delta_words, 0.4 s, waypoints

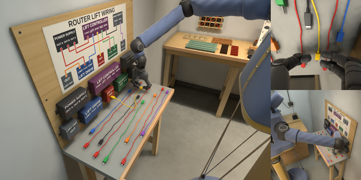R 43 743 1079, 4 97 23, -88 -7 47, 24, tips 0 -24 159, 15 23 160, -15 22 160. Base. Camera 768, 0 58 81, 100 0 0

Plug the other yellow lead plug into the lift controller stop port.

R left 4 down 18 away 3 tipnear 2 cw 3 tipright 4 close 1t500499500i500500500m500500500
